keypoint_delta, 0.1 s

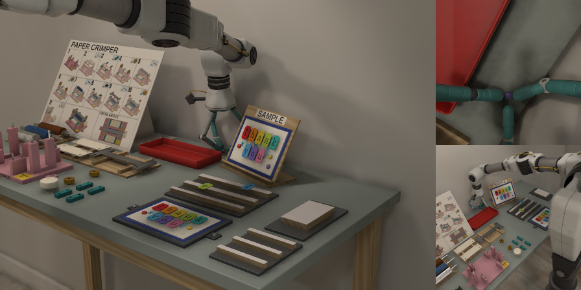R 16 523 1589, 6 99 8, 63 -10 77, 16, tips 0 -14 168, 12 7 168, -13 8 168. Base. Camera 510, 0 29 96, 100 0 0

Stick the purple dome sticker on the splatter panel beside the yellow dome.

R501506500497500496502499503i499500500m500500500 B500500500
